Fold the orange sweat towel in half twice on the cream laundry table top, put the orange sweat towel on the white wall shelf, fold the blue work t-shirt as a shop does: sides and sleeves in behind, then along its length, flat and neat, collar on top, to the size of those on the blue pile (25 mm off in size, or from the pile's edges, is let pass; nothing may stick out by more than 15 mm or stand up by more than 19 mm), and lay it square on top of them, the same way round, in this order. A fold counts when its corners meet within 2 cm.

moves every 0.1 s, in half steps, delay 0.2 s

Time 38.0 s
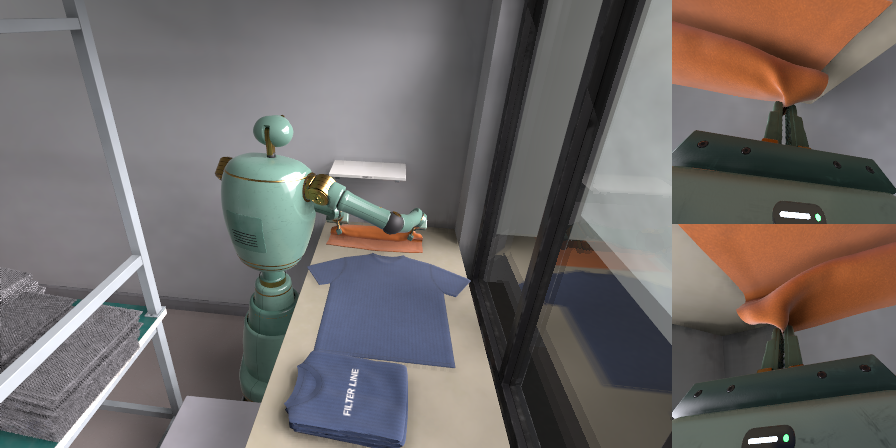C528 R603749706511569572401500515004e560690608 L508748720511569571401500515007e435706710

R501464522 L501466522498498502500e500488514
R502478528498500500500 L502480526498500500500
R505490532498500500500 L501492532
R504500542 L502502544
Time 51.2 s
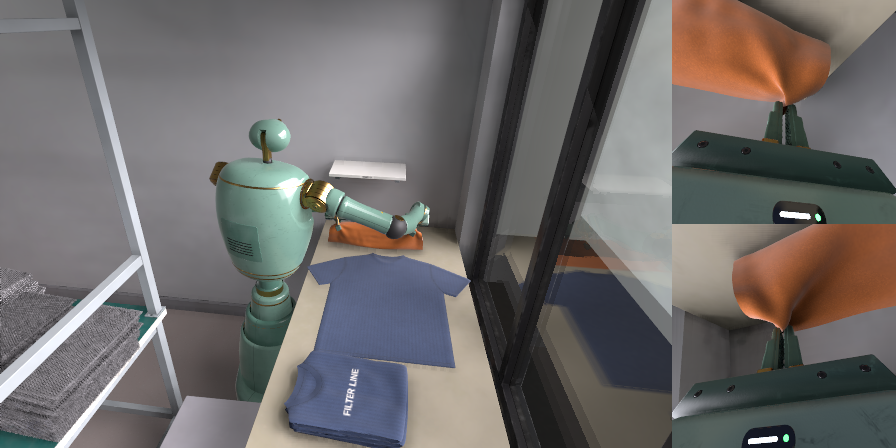C528 R601742692508572569401500512004e560688593 L506741705509572569401500513007e433709692

R501534506494500499500 L501534518492500501500
R501534508492500501500 L501532520492500501500e498490516
R502532514492500501500 L501532520494500501500e498490516
R503530520494500499500 L501532522494500501500
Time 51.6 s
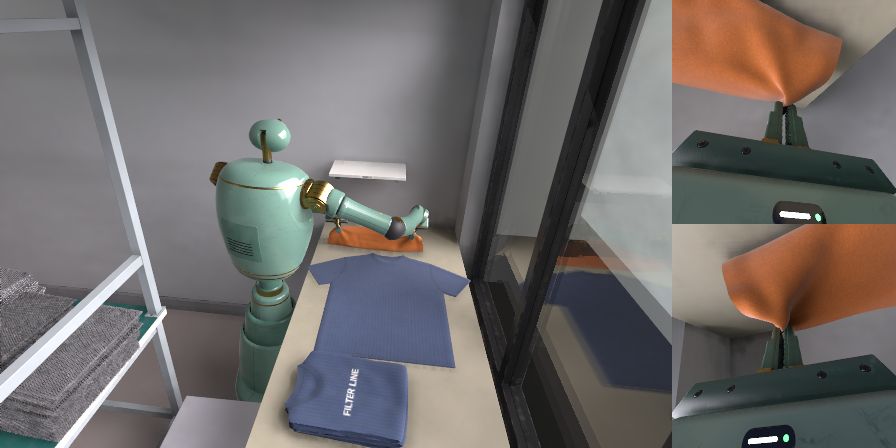C528 R601749693508575565401500513004e559692598 L506748709508576565401500513007e432707695

R501528524494502499500 L501530522492502501500
R501530524494502501500 L501530522492502501500
R503530524494500501500 L499530524494500501500
R503530524494500499500 L499530524494500501500
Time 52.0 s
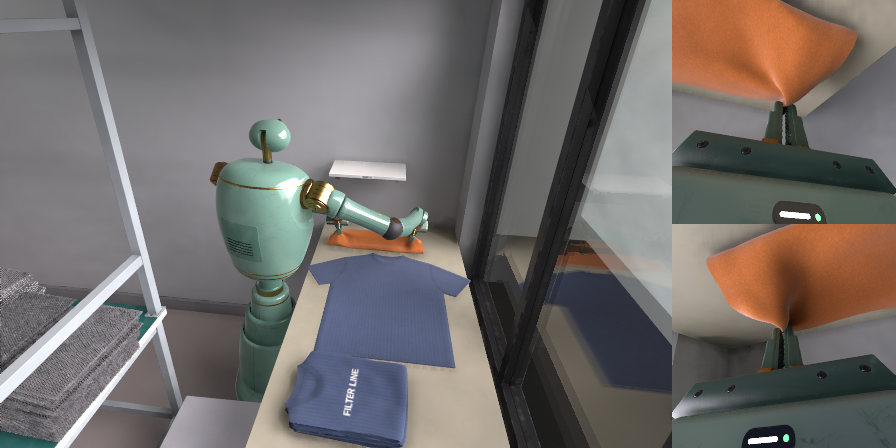C528 R601757698507579561401499513004e557696607 L507756714508579561401500513007e432706697

R503526520494502499500 L501528520494500501500
R503522518496502499500 L501524518
R502516514 L500516512498500500500
R501512508498500498500 L499510508
